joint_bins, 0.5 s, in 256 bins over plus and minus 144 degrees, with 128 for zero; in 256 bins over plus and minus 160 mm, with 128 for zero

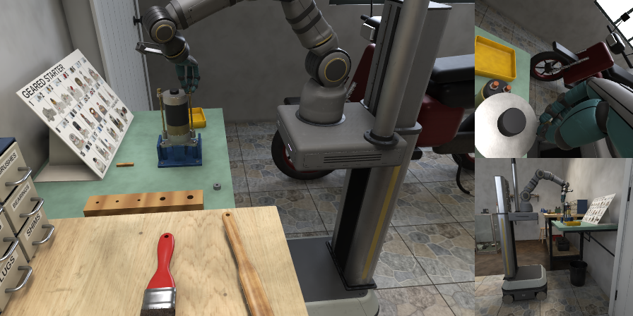R joints -6 28 8 84 -27 97 142, 453 3 1043, -1 1 -100, -56 -83 0, 2, tips 15 32 104, 20 46 106, 5 47 105. Torso joints 578. Base. Camera 406 919 1379, -8 -84 -53, -100 10 0

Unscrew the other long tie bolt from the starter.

132 108 130 155 116 92 88 0 127 127 128 129 129 128 128 130 129 128 128 128 128
